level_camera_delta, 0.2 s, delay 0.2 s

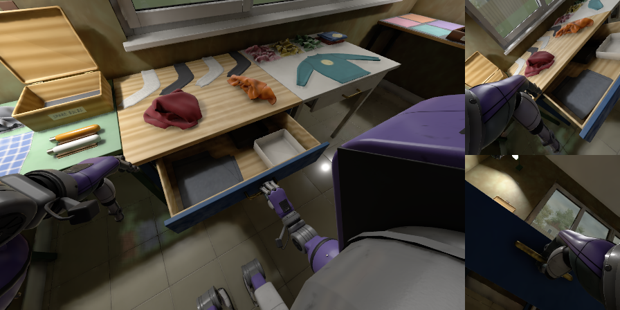R 123 606 258, -39 57 72, -27 -82 50, 0, tips 14 47 121, 22 51 124, 5 49 123, -12 53 120. L -246 339 142, 0 100 -1, 13 -1 -99, 96, tips 15 12 123, 21 -106 124, 4 -106 125, -13 -107 122. Base. Head -29 54. Camera 1291, 0 81 58, 100 0 0

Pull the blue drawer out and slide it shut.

R473496553500500500500t504521488i498487494m500496498r500499500 L500500500 B500500500 E500500
